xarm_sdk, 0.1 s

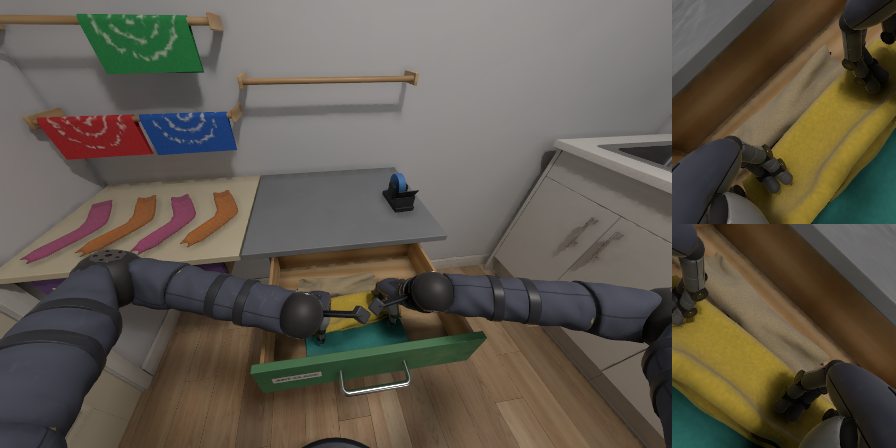R 451 -129 700, -10 1 -100, 95 30 -9, 47, tips 15 16 125, 23 77 126, 6 78 125, -10 40 66, -22 39 59. L 415 31 702, -9 -4 -99, -99 4 9, 56, tips 15 -11 125, 23 -82 126, 6 -82 125, -10 -40 66, -21 -39 59. Base. Head 0 39. Camera 136 0 1256, 78 0 -63, 0 -100 0
right.set_servo_cartesian([450.7, -128.9, 700.4, -174.8, -2.1, 107.4])
right.set_gripper_position(413)
right.move_thumb(15.3, 15.9, 124.7)
right.move_index(23.4, 77.4, 125.6)
right.move_middle(6.3, 77.6, 125.2)
right.move_ring(-10.3, 40.4, 65.8)
right.move_little(-21.8, 39.2, 59.2)
left.set_servo_cartesian([415.4, 30.9, 702.0, 174.7, -2.4, -92.1])
left.set_gripper_position(499)
left.move_thumb(15.1, -11.0, 124.6)
left.move_index(23.2, -82.4, 125.8)
left.move_middle(6.3, -82.5, 125.4)
left.move_ring(-10.2, -39.9, 65.7)
left.move_little(-21.2, -39.5, 59.3)
base.move(0.0, 0.0, 0.0)
head.move(0.0, 39.0)

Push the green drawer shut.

right.set_servo_cartesian([449.4, -129.0, 700.3, -173.7, -1.9, 107.4])
right.move_thumb(15.4, 16.0, 124.8)
right.move_index(23.5, 77.5, 125.1)
right.move_middle(6.2, 78.0, 125.4)
right.move_ring(-10.3, 40.3, 66.1)
right.move_little(-21.5, 39.2, 59.3)
left.set_servo_cartesian([413.6, 30.8, 701.8, 173.8, -2.4, -92.0])
left.set_gripper_position(500)
left.move_thumb(15.3, -10.7, 124.4)
left.move_index(23.2, -82.6, 125.8)
left.move_middle(6.3, -82.9, 125.2)
left.move_ring(-10.3, -40.4, 65.5)
left.move_little(-21.7, -39.5, 59.5)
base.move(-0.1, 0.0, 0.0)
